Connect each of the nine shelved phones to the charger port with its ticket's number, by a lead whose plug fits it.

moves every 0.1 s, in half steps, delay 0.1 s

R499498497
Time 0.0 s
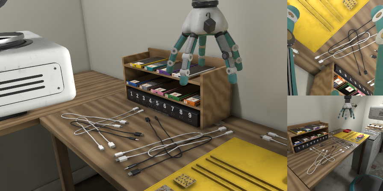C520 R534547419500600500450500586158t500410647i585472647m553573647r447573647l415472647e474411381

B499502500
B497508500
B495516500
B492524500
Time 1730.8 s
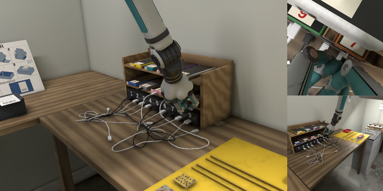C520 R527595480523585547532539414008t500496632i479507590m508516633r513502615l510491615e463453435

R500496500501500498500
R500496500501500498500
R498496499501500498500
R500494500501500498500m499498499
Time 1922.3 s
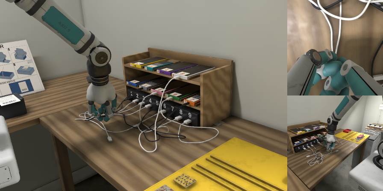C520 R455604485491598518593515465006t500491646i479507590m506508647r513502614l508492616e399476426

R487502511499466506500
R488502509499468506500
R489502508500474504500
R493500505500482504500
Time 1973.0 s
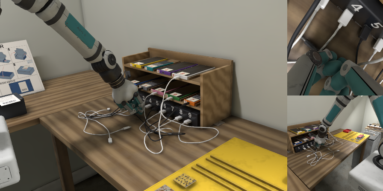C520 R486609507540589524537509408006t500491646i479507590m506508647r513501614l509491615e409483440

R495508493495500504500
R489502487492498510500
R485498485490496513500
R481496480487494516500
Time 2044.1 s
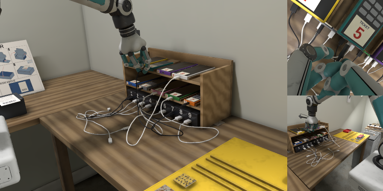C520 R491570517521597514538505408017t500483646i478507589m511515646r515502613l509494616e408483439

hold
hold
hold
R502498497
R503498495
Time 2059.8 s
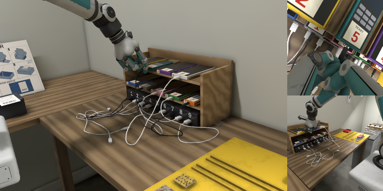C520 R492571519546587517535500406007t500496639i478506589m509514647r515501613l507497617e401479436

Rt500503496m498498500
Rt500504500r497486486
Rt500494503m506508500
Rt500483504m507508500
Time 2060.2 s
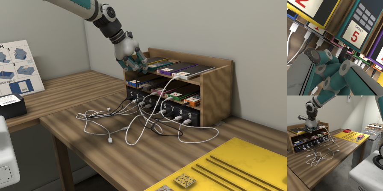C520 R492571519546587517535500406007t500496638i478506589m508513648r515501613l507497617e401479436

Rt500483503
Rt500483502m504504500
Rt500485500m501501499r497486485
Rt500491499m500499499
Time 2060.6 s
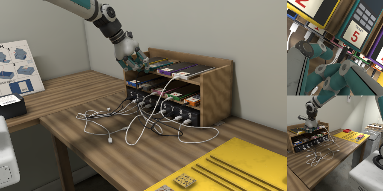C520 R492571519546587517535500406025t500479642i478506589m515521647r515501613l507497617e401479436

Rt500497499
Rt500501499
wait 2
R497486494t500499500
R495474493t500499501
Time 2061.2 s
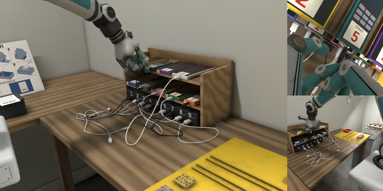C520 R492571519546587517535500406030t500471641i478506589m515520647r515501613l507497617e401479436

R493470492t500499501
R494474494t500499501
R496484495t500498501
R499492497t500498502
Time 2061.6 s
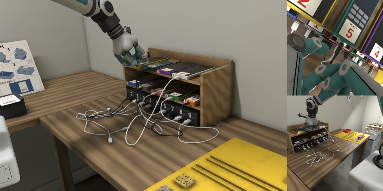C520 R491565518546587517535500406031t500470642i478506589m515520647r515501613l507497617e399478434

Rt500498502
R499498497t500498502
Rt500497502r495488502l506508499
Rr491494508l495504509
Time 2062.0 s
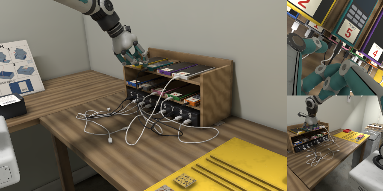C520 R490565518546587517535500406033t500466645i479506590m515520647r515501614l507497618e399478434

Rr483506516l484500515
Rt500499501r482506516l482498514
Rr485509515l481496512
Rr486512513l481494510
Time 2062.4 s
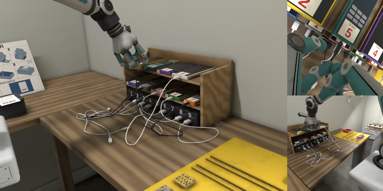C520 R490565518546587517535500406027t500465646i480507593m515520647r499504631l487495638e399478434

Rr488515512l480494508
Rt500499500r488516510l481494506
Rr488516508l482494504
Rr489515505l484495502
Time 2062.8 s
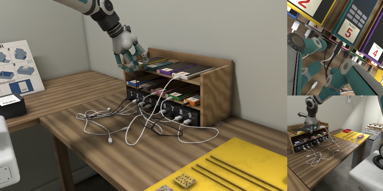C520 R490565518546587517535500406042t500464646i480507593m515520647r485521644l464488646e399478434

Rr490514503
Rr490514501l494498500
hold
hold
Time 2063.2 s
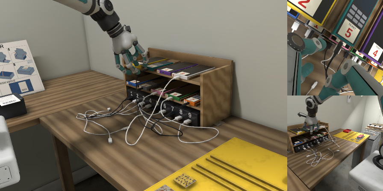C520 R490565518546587517535500406055t500464646i480507593m515520647r473537647l454485647e399478434

R500502496503498504500
R503506495507496508500
R505510491511494513500
R505514491514492517500
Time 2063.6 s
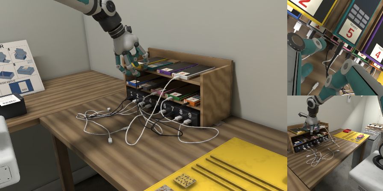C520 R491567518540589522538506408057t500463646i480507593m515520647r471539646l454485647e400478433

R506514494511494513500
R503512495505496507500
R500508496
R499506497
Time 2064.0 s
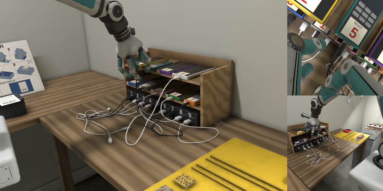C520 R492569517534590528540513409057t500463646i480507593m515520647r471539646l454485647e402478433

hold
hold
hold
Rt500518501m495493500
hold
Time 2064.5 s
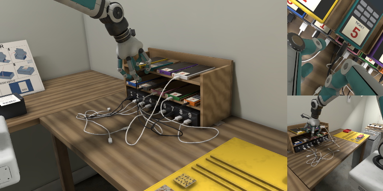C520 R492570517534590528540513409057t500464646i480507593m514520647r471539646l454485647e402478433

Rt500517500
hold
hold
hold
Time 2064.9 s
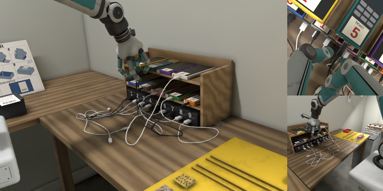C520 R492570517534590528540513409039t500483647i480507593m510514647r471539646l454485647e402478433

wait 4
R500498500
hold
hold
hold
Rt500508500m495493499
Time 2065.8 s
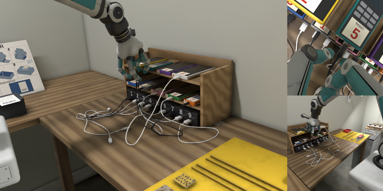C520 R492570518534590528540513409038t500484647i480507593m510513646r471539646l454485647e402479433

hold
Rm496494500
hold
Rt500503499m498497500
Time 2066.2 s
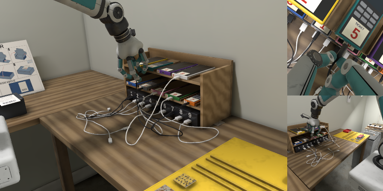C520 R492570518534590528540513409030t500490647i480507593m506508647r471539646l454485647e402479433

Rt500504498m497495499
Rt500505497m496494498
Rt500506496m495493496
Rt500507495m495493495
Rm496493494
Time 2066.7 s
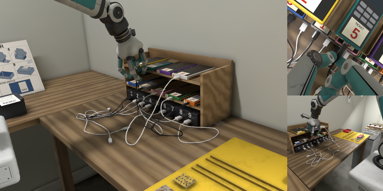C520 R492570518534590528540513409028t500491647i480507593m505507648r471539646l454485647e402479433

hold
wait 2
Rt500503500m499495497
Rt500504500m498492495
Rt500506499m497489493
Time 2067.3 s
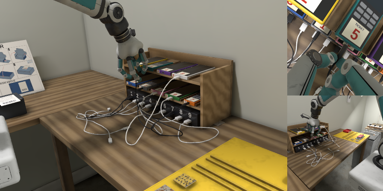C520 R492570518534590528540513409028t500492646i480507593m505508647r471539646l454485647e402479433

Rt500507497m496486492
Rt500508495m495484490
Rt500509493m493482489
hold
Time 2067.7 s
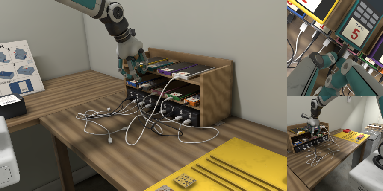C520 R492570518534590528540513409027t500493647i480507593m505507646r471539646l454485647e402479433

hold
Rt500504498m498498499
Rt500506497m497498498
Rt500508496m497497497
Rt500510494m496494495
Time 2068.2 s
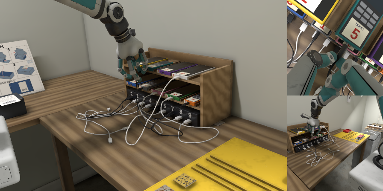C520 R492570518534590528540513409028t500492646i480507593m504508647r471539646l454485647e402479433

Rt500511493m495490493
Rm495487492
R501496498
R500496500500498500500
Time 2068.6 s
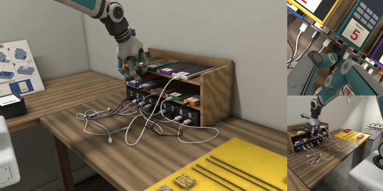C520 R492570518534590528540513409027t500494645i480507593m504508646r471539646l454485647e402479433

R502498501
R503498499500498500500
R503496499
R503496499501498498500t500499501m500493498
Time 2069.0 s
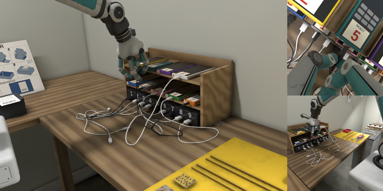C520 R492570518533590528541513410026t500495644i480507593m503509646r471539646l454485647e403479434

R502498501t500498502m500490497
R503496502t500497503m500486496
R503496502498498499500t500499501m500484494
R506496501t500502499m501484493
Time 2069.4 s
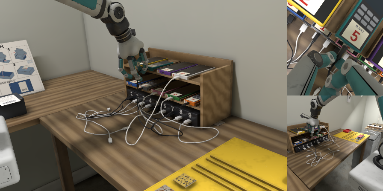C520 R492570518533590528543512410027t500490648i480507593m503505646r471539646l454485647e403479434

Rt500506496m502486492
hold
R503496504
hold
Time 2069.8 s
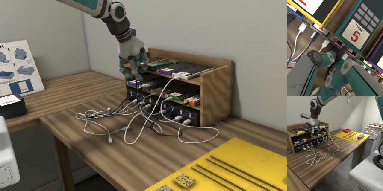C520 R493570518533590528543512410024t500492647i480507593m502501643r471539646l454485647e403479434

hold
Rt500502499m502504502
R500498500
R500500500m501503502
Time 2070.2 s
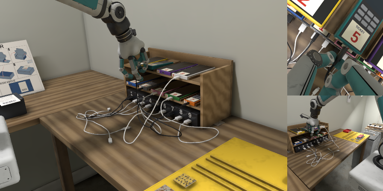C520 R493570519533590528543512410025t500491647i480507593m502503644r471539646l454485647e403479434

R499502497m501502501
R497500496m501500500
hold
R497500496
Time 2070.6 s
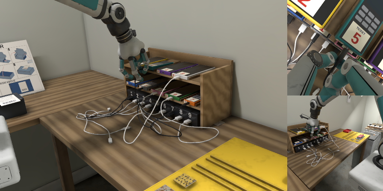C520 R493571519533590528543512410027t500492646i480507593m504506645r471539646l454485647e403479434

Rm500499500
R497500496
R498500495m500498500
hold
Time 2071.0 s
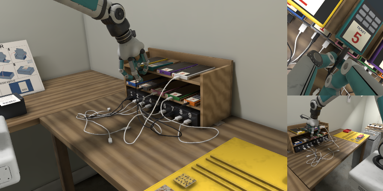C520 R493571519533590528543512410027t500492646i480507593m504506646r471539646l454485647e403479434

R499498497m500498499
hold
Rm499497497
Rt500492500m507508501
R499498497t500489500
Rm507508500
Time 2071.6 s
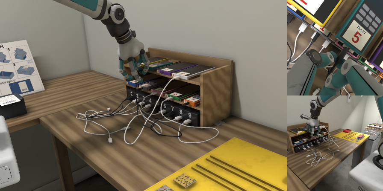C520 R493572519533590528543512410034t500486646i480507593m508510646r471539646l454485647e403479434

Rm505508500
Rm502503500
Rm500501501
hold
